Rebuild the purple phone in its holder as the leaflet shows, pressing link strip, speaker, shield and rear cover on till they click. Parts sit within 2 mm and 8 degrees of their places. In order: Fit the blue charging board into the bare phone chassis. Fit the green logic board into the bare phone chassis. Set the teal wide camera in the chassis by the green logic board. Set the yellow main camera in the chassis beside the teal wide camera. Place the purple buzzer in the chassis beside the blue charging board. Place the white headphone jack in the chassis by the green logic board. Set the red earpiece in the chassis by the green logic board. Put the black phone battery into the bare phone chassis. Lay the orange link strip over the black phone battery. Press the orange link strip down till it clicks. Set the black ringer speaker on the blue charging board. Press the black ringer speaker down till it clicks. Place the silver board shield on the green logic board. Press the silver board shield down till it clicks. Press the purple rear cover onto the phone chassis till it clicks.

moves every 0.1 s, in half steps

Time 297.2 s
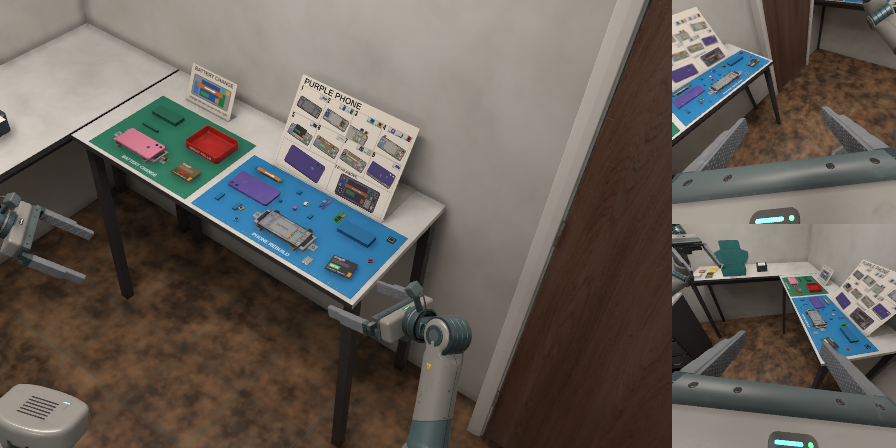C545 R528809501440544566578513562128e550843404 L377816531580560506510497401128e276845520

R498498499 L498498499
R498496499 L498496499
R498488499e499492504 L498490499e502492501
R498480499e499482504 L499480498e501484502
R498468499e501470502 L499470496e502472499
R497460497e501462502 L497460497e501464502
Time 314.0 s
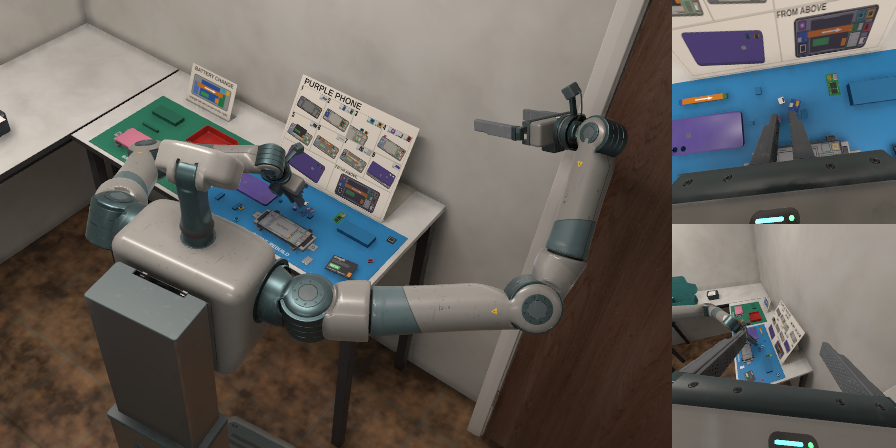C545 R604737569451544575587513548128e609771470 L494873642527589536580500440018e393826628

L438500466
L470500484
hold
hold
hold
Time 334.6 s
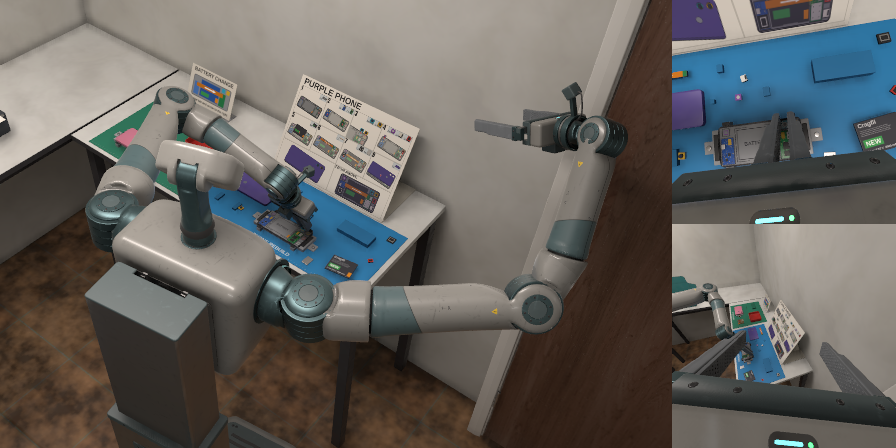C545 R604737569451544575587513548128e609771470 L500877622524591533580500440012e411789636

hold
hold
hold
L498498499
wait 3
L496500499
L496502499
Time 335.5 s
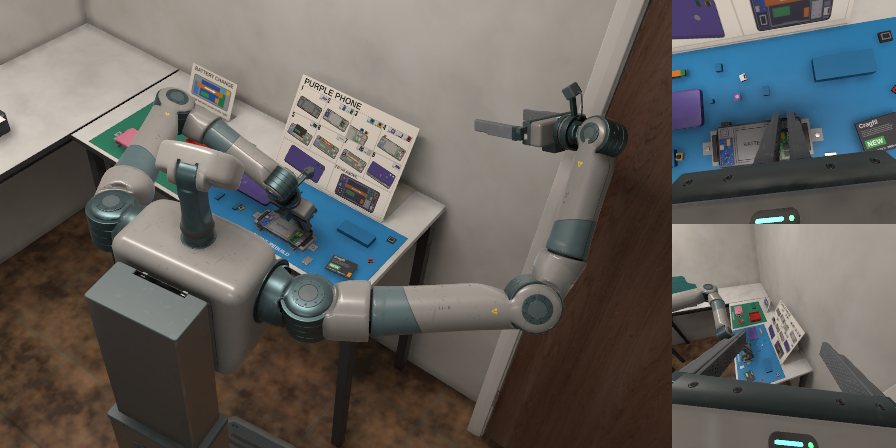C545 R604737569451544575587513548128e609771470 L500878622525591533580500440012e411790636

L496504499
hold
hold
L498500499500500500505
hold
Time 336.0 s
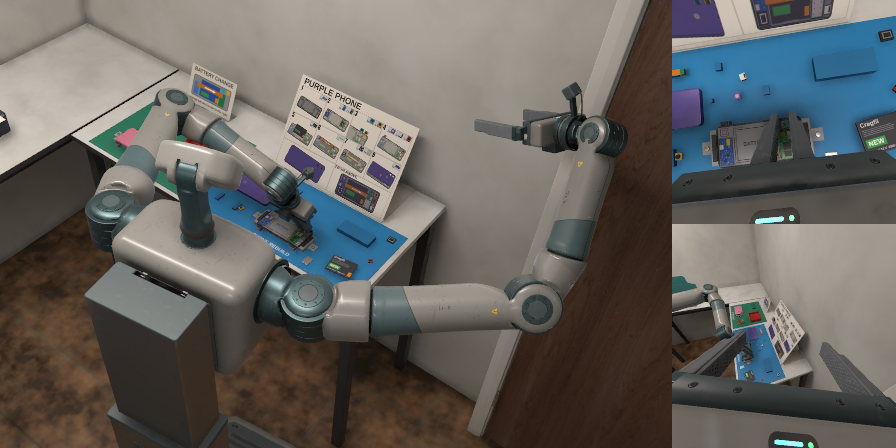C545 R604737569451544575587513548128e609771470 L500879622525591533580500440017e411790636

hold
L498500501
L498496501
L498488501500502500500
L492480502500510500500
L483470507500528500500e462466505
L465472514500548500500e421460508
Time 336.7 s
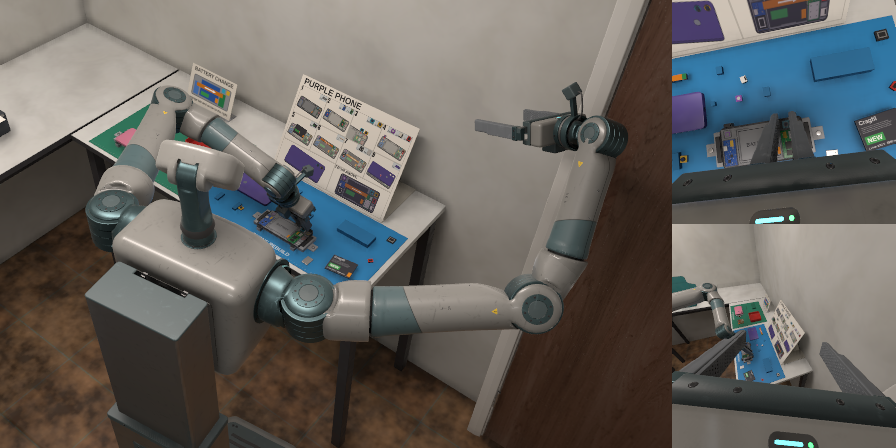C545 R604737569451544575587513548128e609771470 L499876622526591531576500436017e408788636

L443478525500566500500e385458504
L426488532500578500503e362464498
Re501498502 L419492536499582498500e366456489
L419494536499580498500e387448485
L426496532499572498500e412448484
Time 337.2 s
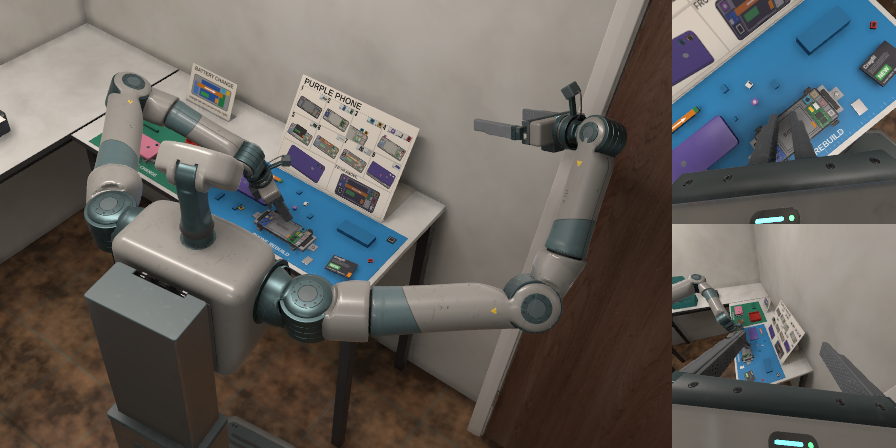C545 R603736569451544575587513548128e609771470 L485873629539591513533500405020e382778636

L431498528500566500500
L435498527500564500500
L436498529500562500500
L434498530500562500500e437530485
L431498528499566498500e433562484
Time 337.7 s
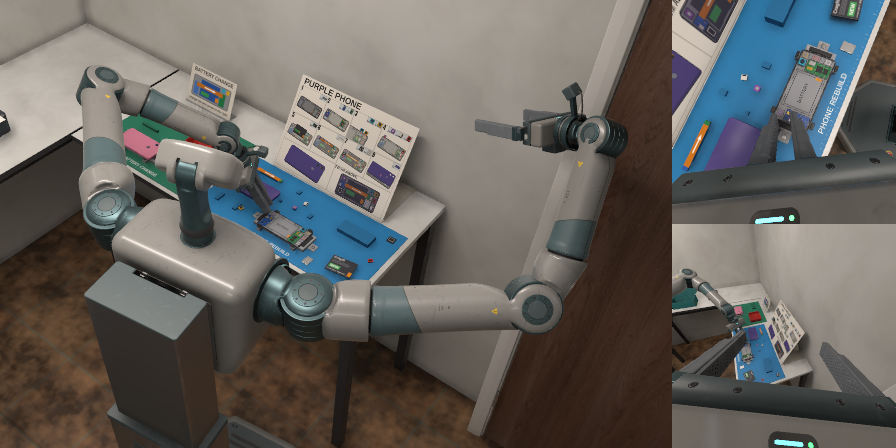C545 R604737569451544575587513548128e609771469 L471873636541591494486500401020e367774632

L424500526499572498500e437578483
L422500527499572498500e456564486
L424506526499570498500e477544492
L440512524500558500500e498524499
L461524516500540500500
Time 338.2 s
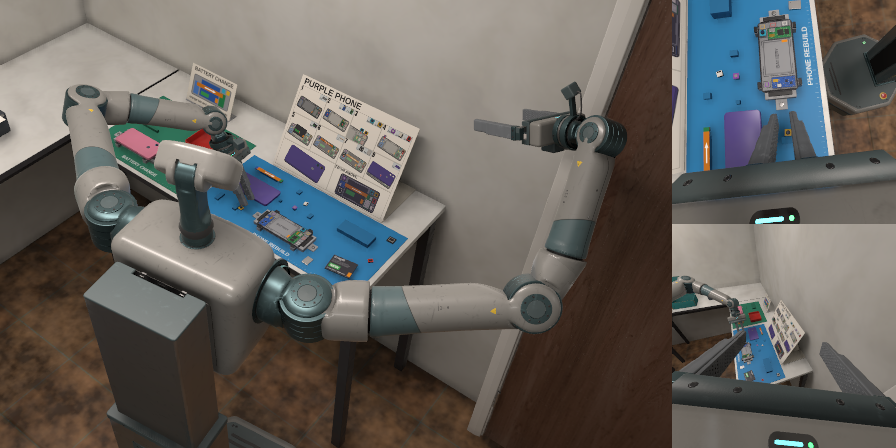C545 R603737569452544575587513548128e609771470 L456874642534591474441499420020e358786629

L479530506502522499500
L490530501502510499500
L496522499
hold
hold
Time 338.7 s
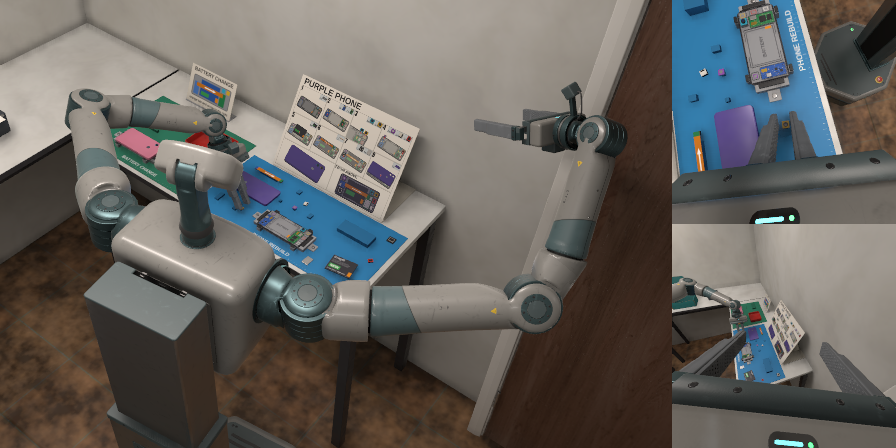C545 R604737569451544575587513548128e609771470 L453880643531591472433500426020e359789630

hold
hold
L497504497
L497508497
L497512497
L498512499
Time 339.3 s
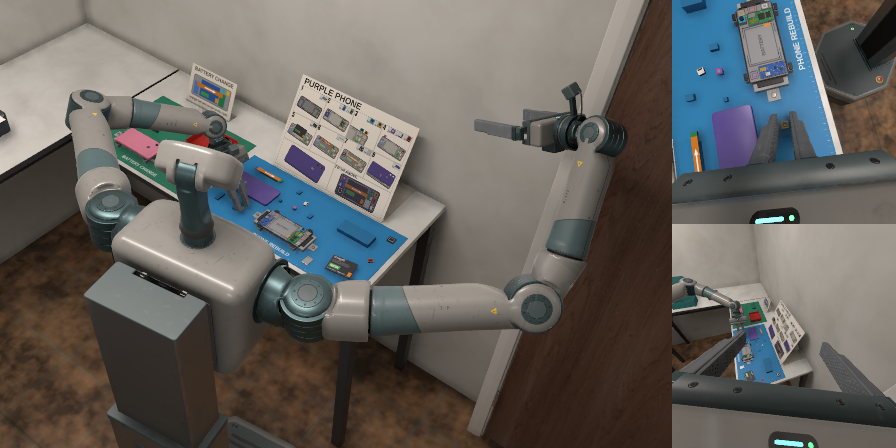C545 R604737569451544575587513548128e609771470 L453881643531591472433500426020e359790630

hold
hold
hold
L499498498500500500489
hold
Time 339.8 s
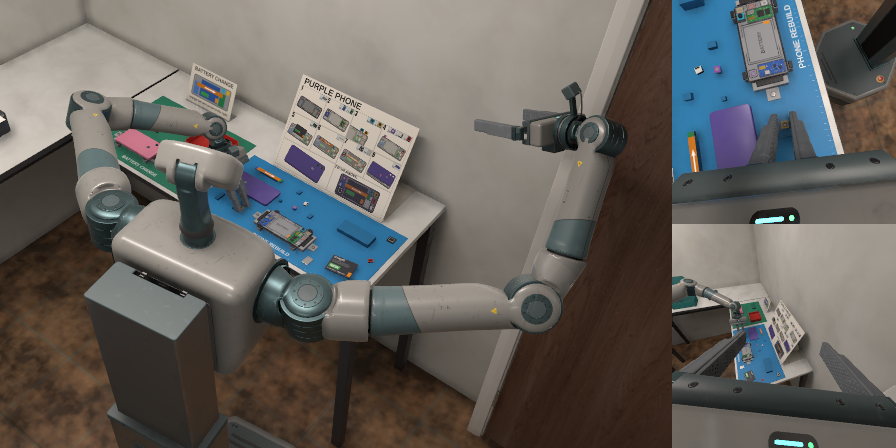C545 R604737569451544575587513548128e609771470 L453882643531591472433500426012e359790630

hold
hold
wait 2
L499486498
L503474497
L521458488500498500500
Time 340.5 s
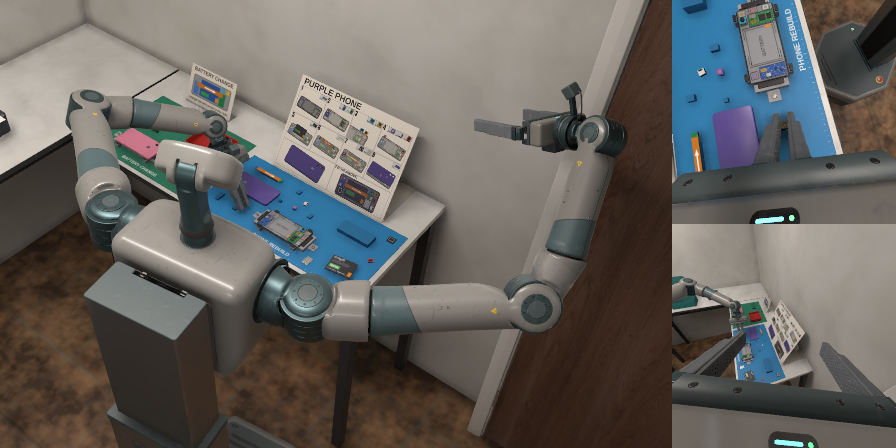C545 R604737569451544575587513548128e609771470 L454880642531591472433500426012e359789630

L543452475
L571458459500496500500
L591472449500496500500e567480522
L602486443500494500500
L606494442500494500500
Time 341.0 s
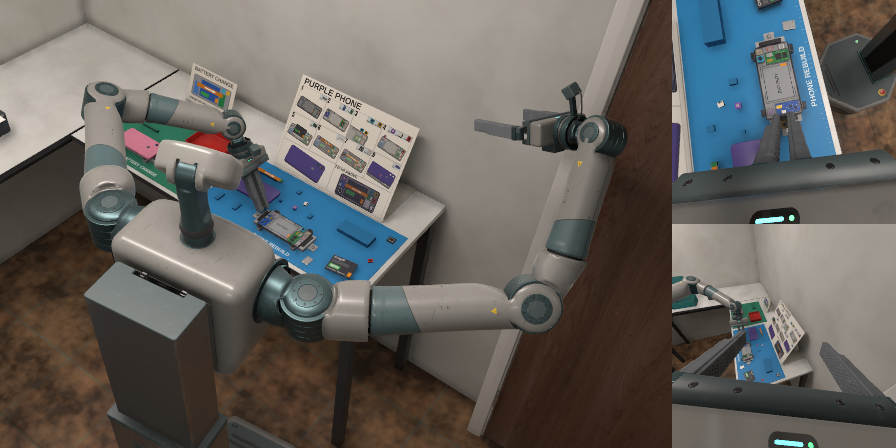C545 R604737569452544575587513548128e609771470 L469874635532591473435500424012e369785633

L608496442500494500500
L607498440
L607498440499494498500
L604498443e601498510
L595502447499494498500
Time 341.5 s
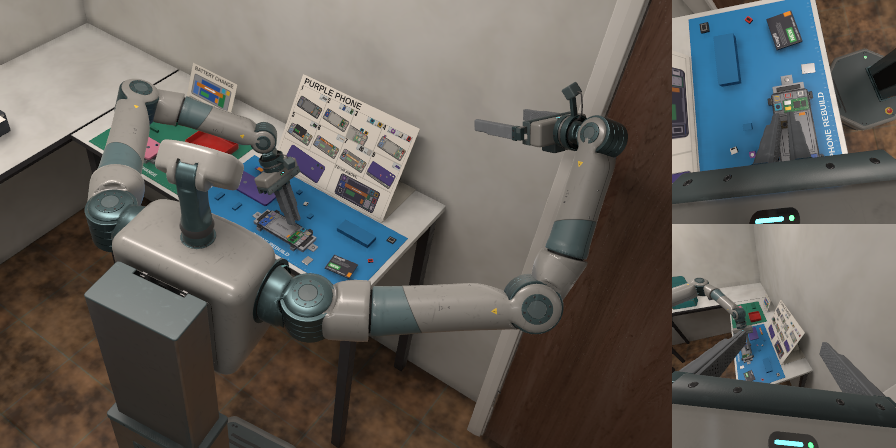C545 R604737569451544575587513548128e609771470 L492874622532591474438499421012e389785637

L581506456
L555514467
L532518480502498499500
L512520492
L501516498
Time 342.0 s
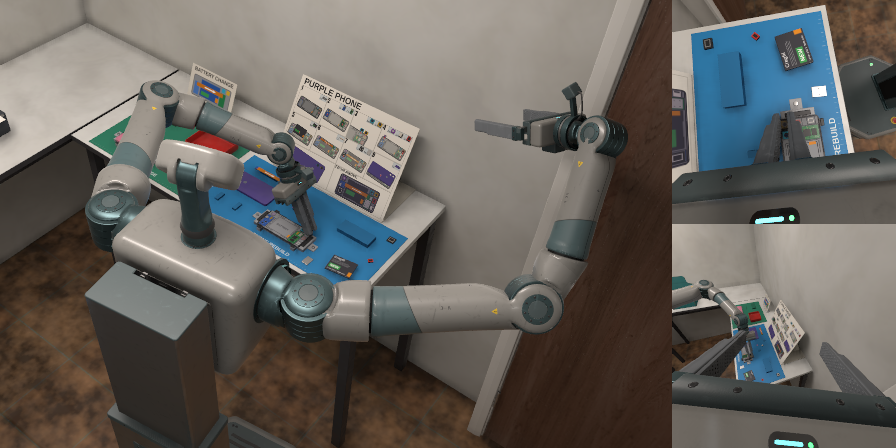C545 R604737569451544575587513548128e609771470 L504877616533591475440500420012e401786637

L498510499
L498504499
hold
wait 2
L496500499
hold
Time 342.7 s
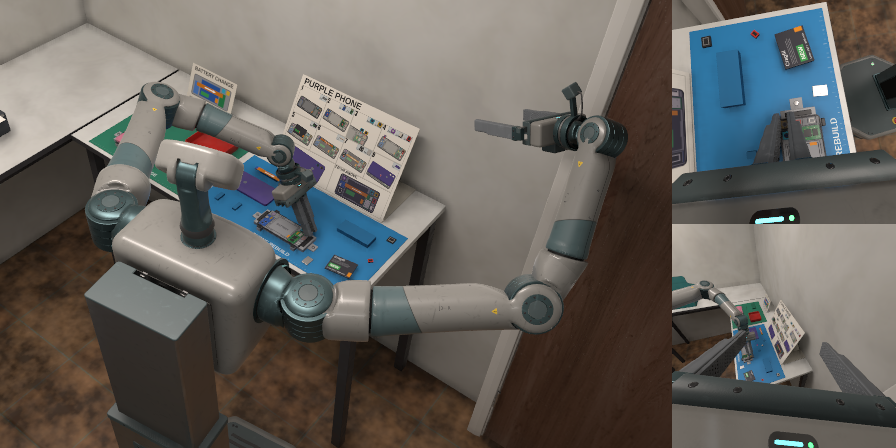C545 R604737569451544575587513548128e609771470 L504878616533591475440500420012e402787637

L496502499
L498502499
L498502499
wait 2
L498500499500500500505
hold
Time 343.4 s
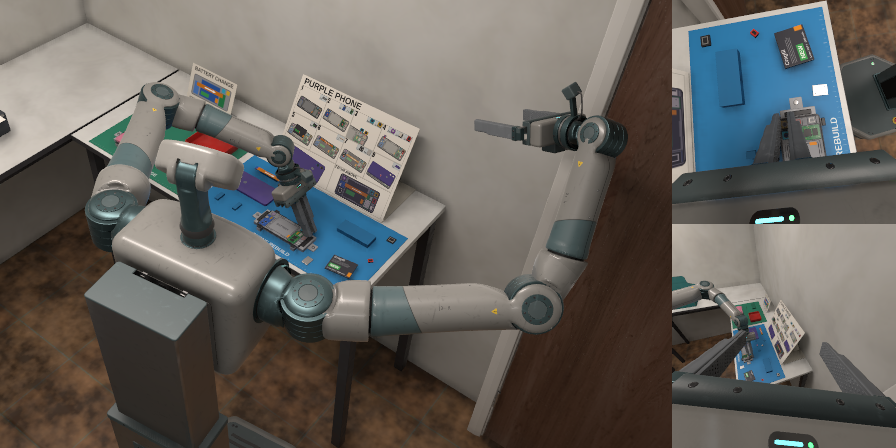C545 R604737569451544575587513548128e609771470 L504879616533591475440500420013e402787637

hold
hold
L498496499
L498490499
L497480505499488498500
L494470514499470498500
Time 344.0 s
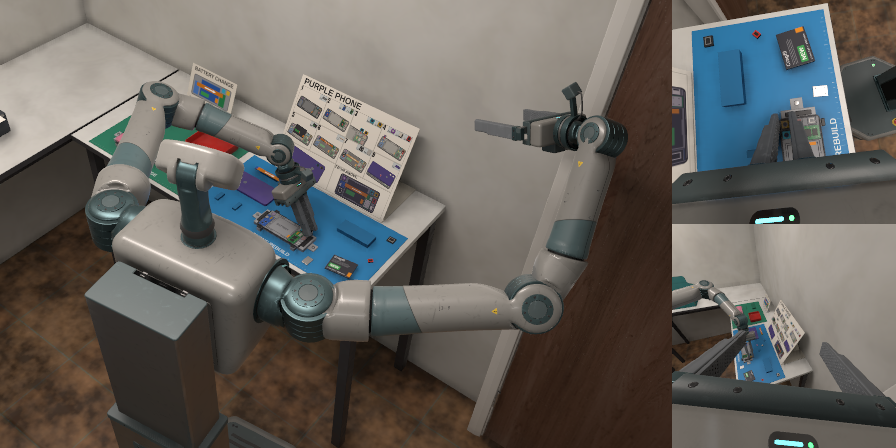C545 R604737569451544575587513548128e609771470 L504878616534591475441500419017e401786637

L490470530499446498500
L482476547500426500500e473460500
L479486558500412500503e475462499
L476494567499406498500e477474498
L474498570499404498500
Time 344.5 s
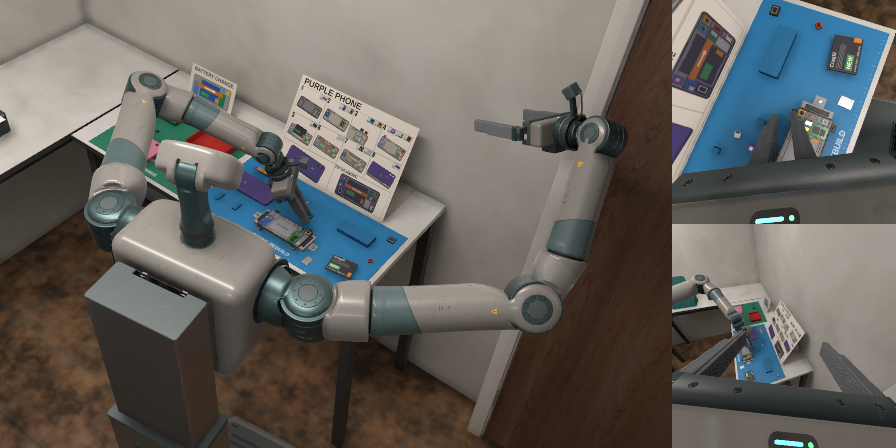C545 R604737569451544575587513548128e609771470 L501874627542591499496500400020e395779637

L473496570499404498500
L472498569499402498500
L470498569499402498500e504522501
L471500565501406498500e517520501
L473502558502416499500e523520502
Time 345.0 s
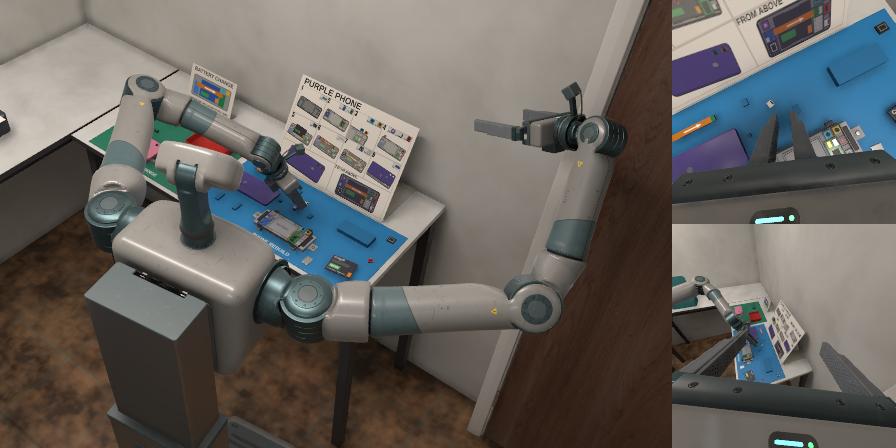C545 R604737569451544575587513548128e609771470 L495874642534590526561500421020e393782637

L479510543502432499500e528520502
L486518529500454500500e527522500
L490522515500476500500e521516500
L493522506500490500500e515516500
L496516501e508512500
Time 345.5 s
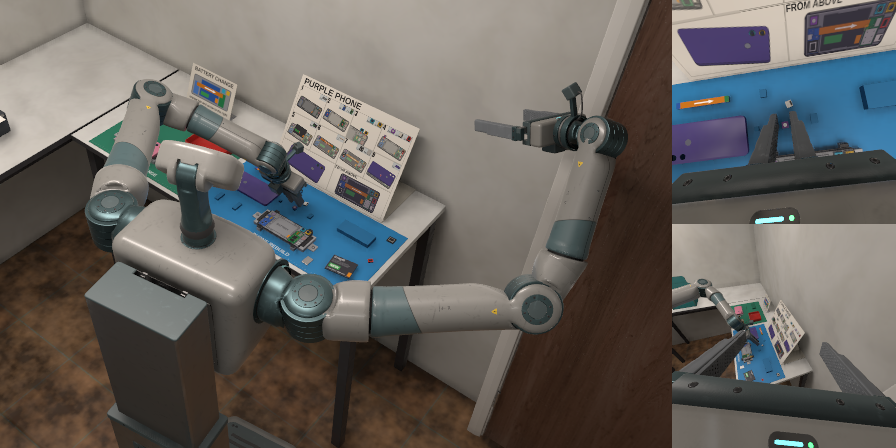C545 R604737569451544575587513548128e609771470 L493878647526590534580500440020e397785637

Le506508500
hold
hold
hold
hold
L496502499
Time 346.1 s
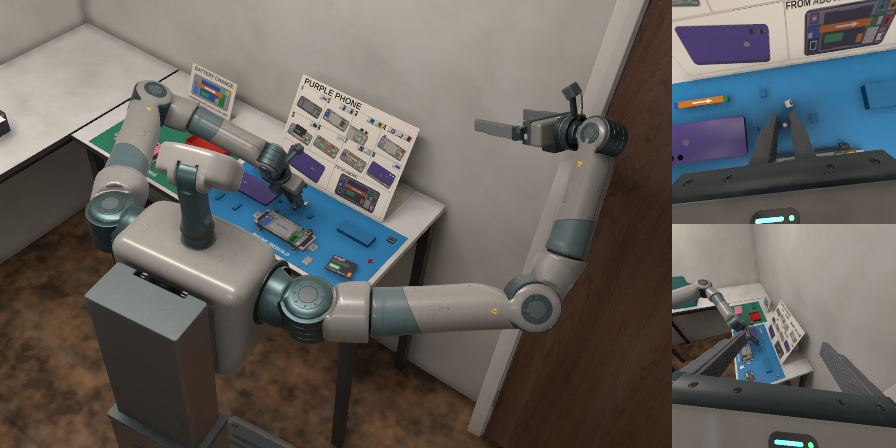C545 R604737569451544575587513548128e609771470 L493878647526590534580500440020e397786637

L496508499
L496512499500498500500
L498510499
L498506499
hold
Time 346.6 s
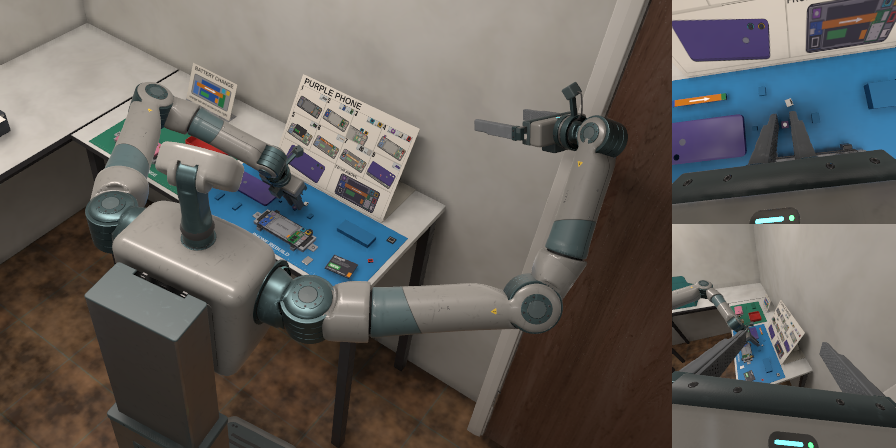C545 R604737569451544575587513548128e609771470 L493880647525590534581500441020e398787637

hold
L498498499500500500489
hold
hold
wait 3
L493490496
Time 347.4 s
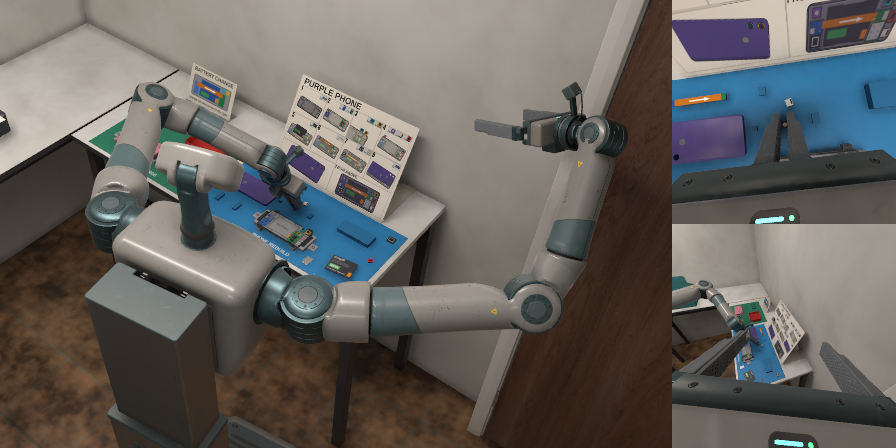C545 R604737569451544575587513548128e609772470 L493881647525590534581500441011e398787637

L487478491
L465466479
L443460469502502499500
L428470459e439480497
L427486457e436490496
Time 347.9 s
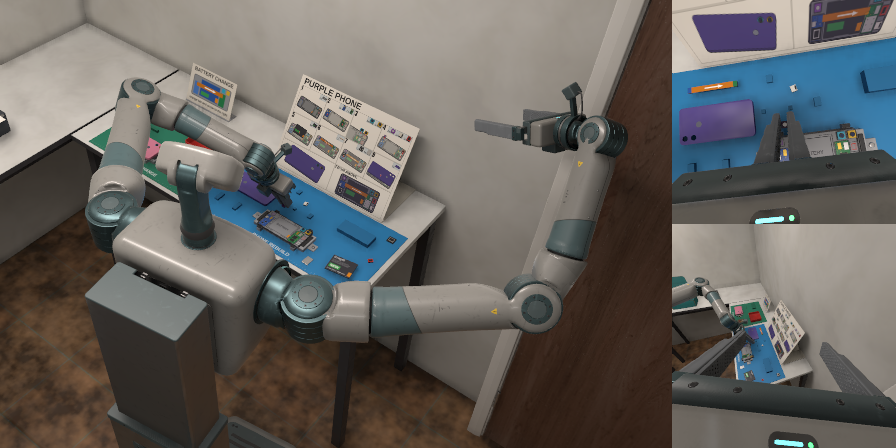C545 R604737569451544575587513548128e609771470 L484874642526590535580500440011e390784637

L442504467e455502496
L463518480e475514499
L483518492e490512501
L493518496e501508502
Le502506501
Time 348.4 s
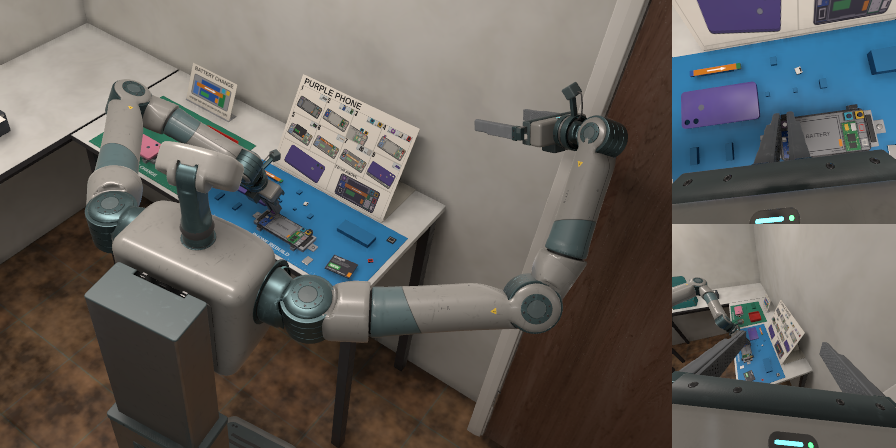C545 R604737569451544575587513548128e609771470 L478878638526590535580500440011e384785636

hold
L498500499
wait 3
L498500499500502500500
L498502499
L498504499
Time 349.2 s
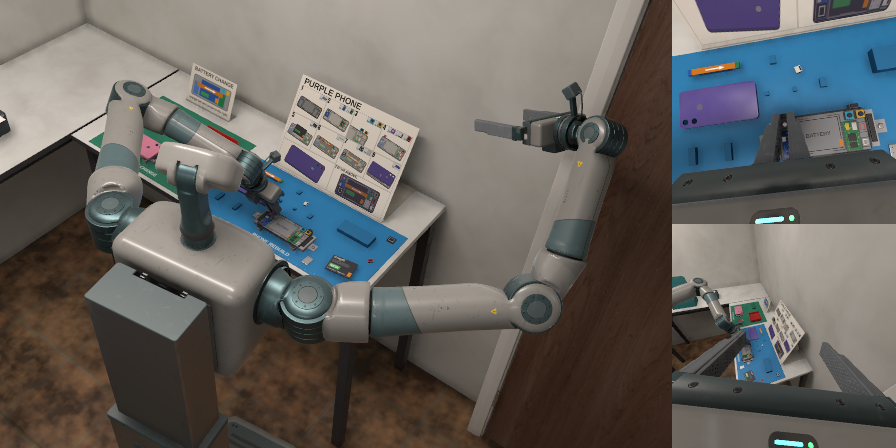C545 R604737569451544575587513548128e609772470 L478878638526590535580500439011e384786636

hold
hold
hold
L498500499499500498504
hold
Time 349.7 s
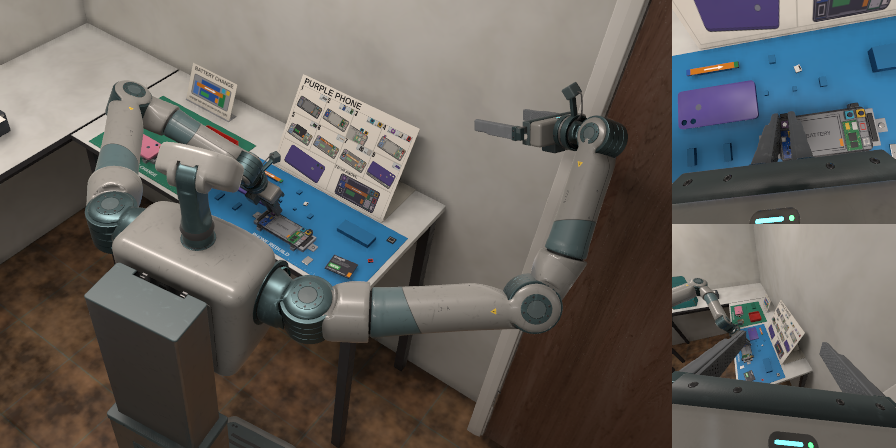C545 R604737569451544575587513548128e609772470 L478879638526590534579500439015e384786636

hold
hold
L498496501
L498488501
L503480503500496500500
L514470511500492500500
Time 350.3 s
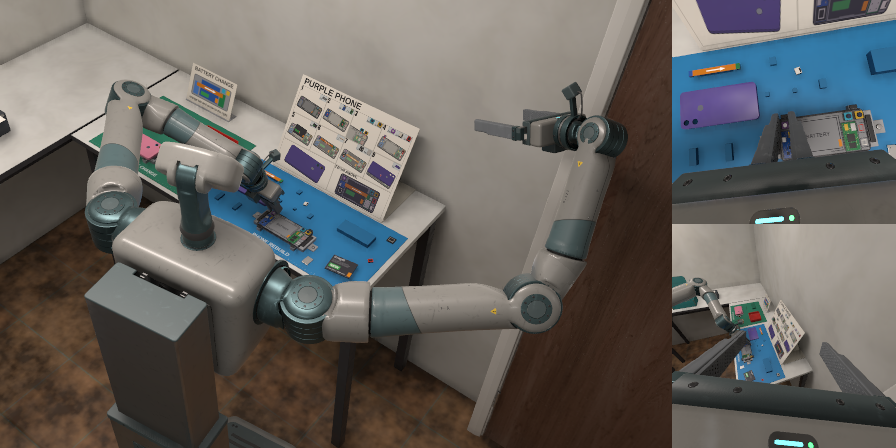C545 R604737569451544575587513548128e609772470 L478877638526590534580500440015e383786636

L533470522500486500500
L554478534500482500500e568488505
L572486546500478500504e587496506
Re500502506 L580492552500476500500e595500504
L577498551500476500500e594508500
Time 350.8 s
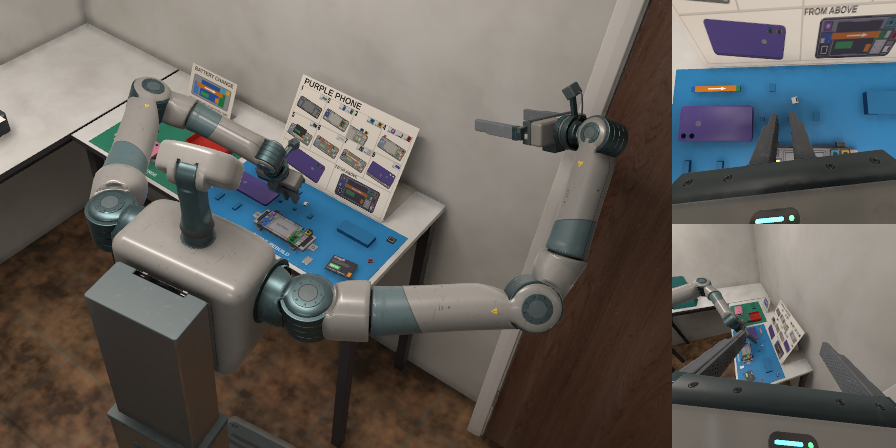C545 R604737569452544575587513548128e609771470 L491873647520590538588500453019e397783637

L567506545502478499500e586512496
L552512535502484499500
L531526522501490498500
L516530512
L504528505
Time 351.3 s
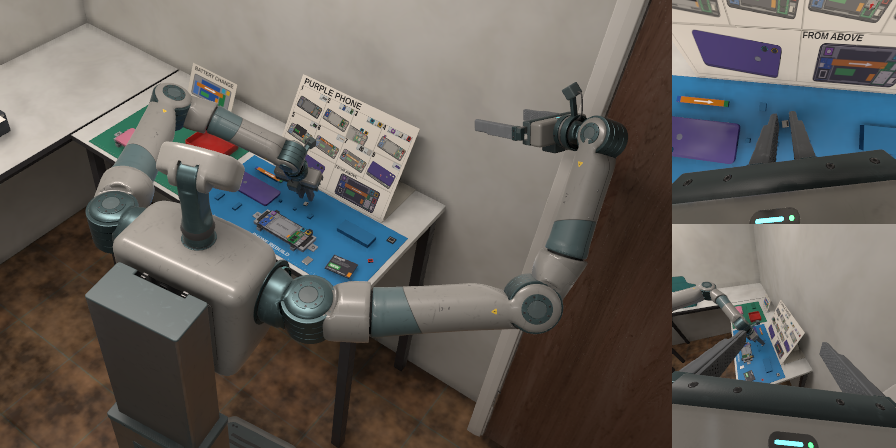C545 R604737569451544575587513548128e609772470 L501878653517590540592500461019e409787636

L500520500500498500500
L498512499
L499504498500500500500
hold
hold
hold
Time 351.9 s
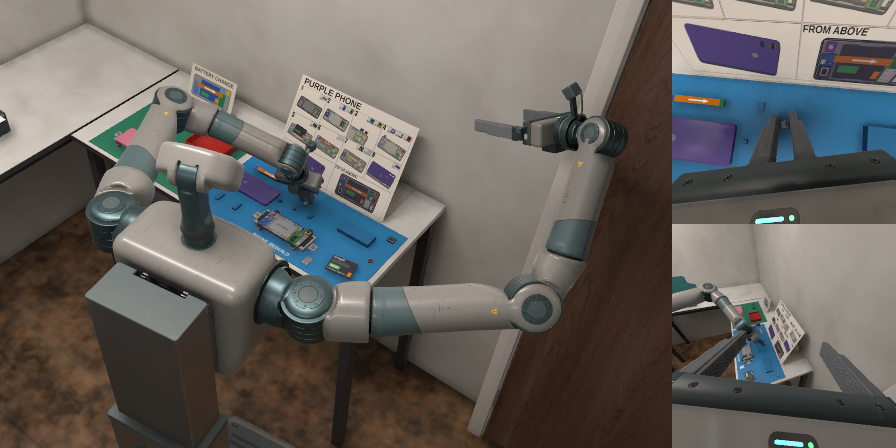C545 R604737569451544575587513548128e609772470 L501880653517590540592500461019e410789636

hold
L496500499
L496504501
L496508501
L498510501
L498506499
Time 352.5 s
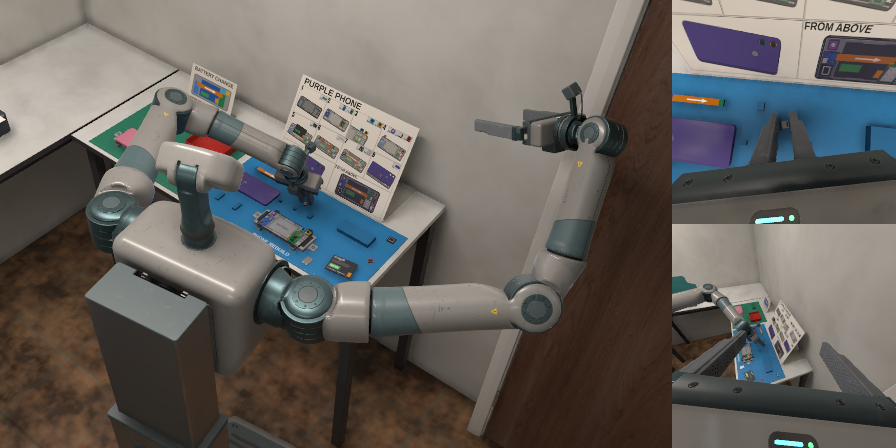C545 R604737569451544575587513548128e609772470 L501882653517590540592500461019e410790636

hold
hold
L498498499500502500490
hold
hold
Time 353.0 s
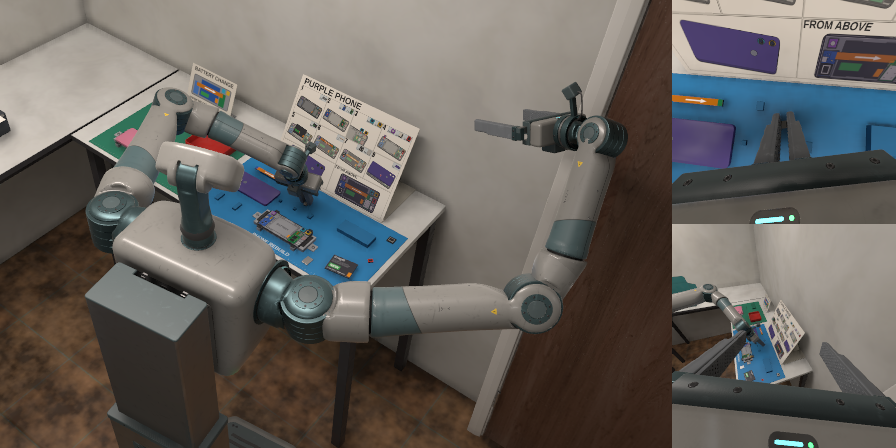C545 R604737569451544575587513548128e609772470 L501882653517590539592500460011e410790636

hold
L498498499500500500497
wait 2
L498486499
L496474493
L495458474502504499500
L494452450502510499500e490470503
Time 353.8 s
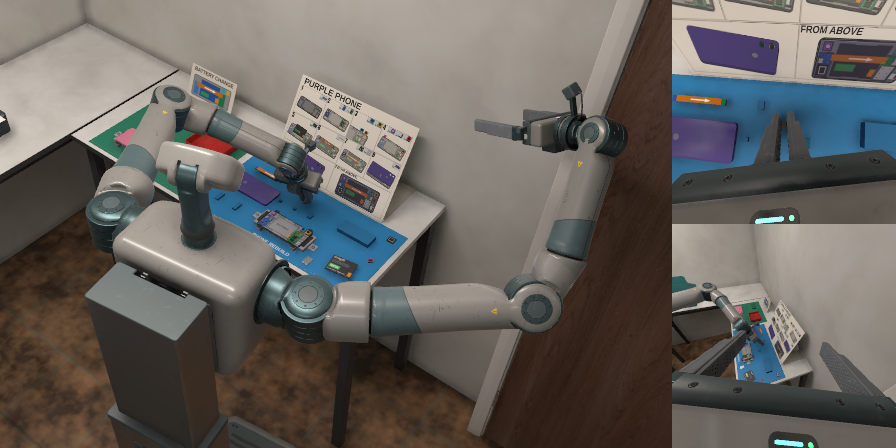C545 R604737569451544575587513548128e609772470 L500878651518590540591500459011e409788636

L492458423500514500500e496474501
L490474401500516500500e502480499
L489488389500516500500e508492500
L487496383500516500500e516502497
L487498383498516501500e518506499
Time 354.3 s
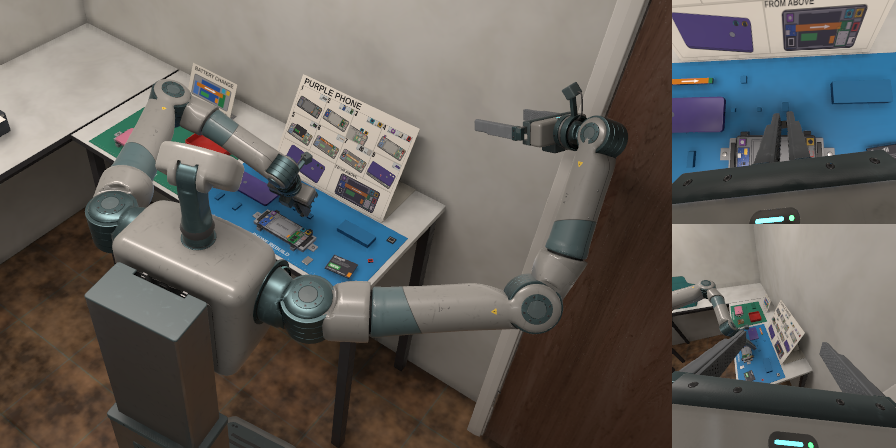C545 R604737569451544575587513548128e609771470 L499873630522590538586500449011e409784636

L487500383498516501500e524506497
L488502395500516500500e530508497
L490506409500514500500
L492512438500510500500
L495518462
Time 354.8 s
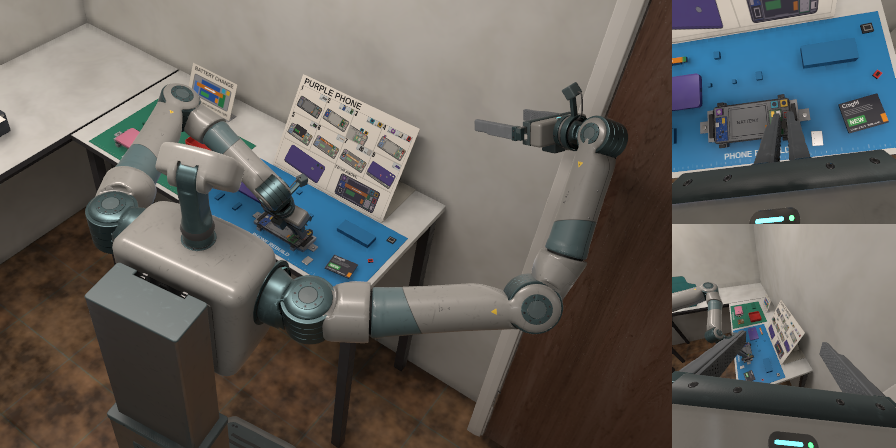C545 R604737569451544575587513548128e609772471 L497875611526590535581500441011e415786635

L496520485
L496518493
hold
L498504499
hold
hold
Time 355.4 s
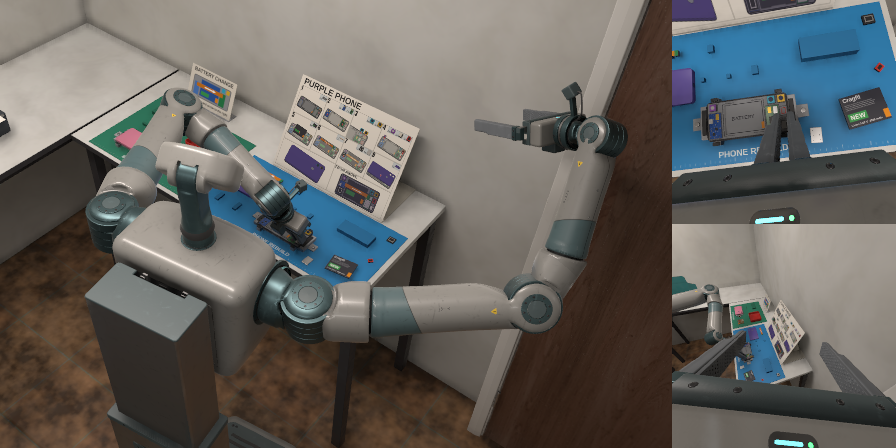C545 R604737569451544575587513548128e609772471 L497878609526590535580500440011e415790635

L500500500500502500500
hold
L498502501
L498502499
L498502499
hold
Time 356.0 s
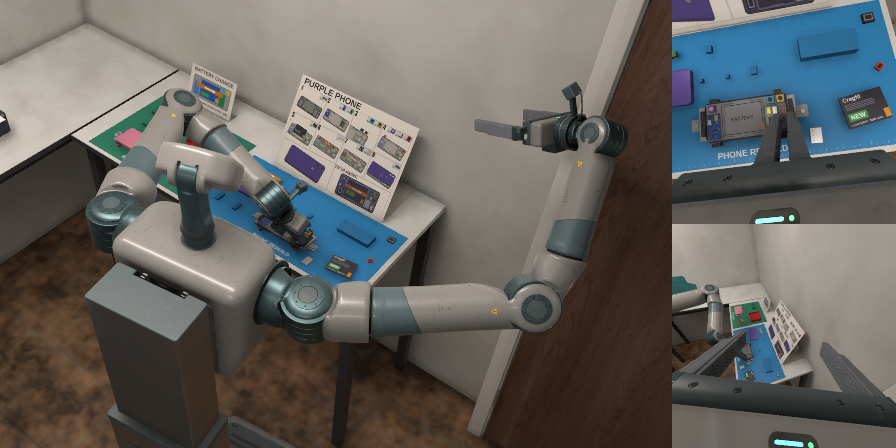C545 R604737569451544575587513548128e609772471 L497878609526590535580500440011e415790635

hold
L498500501500500500505
hold
hold
hold
L498494499
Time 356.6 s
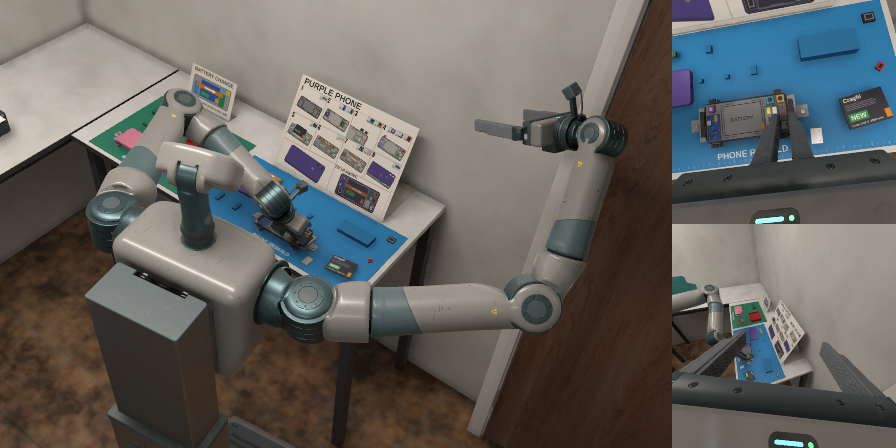C545 R604737569451544575587513548128e609772471 L497878609526590535580500440016e415790635

L498488499
L505480496500506500500
L519472493500516500500e508470500
L546472487500528500500
L575478478500538500500
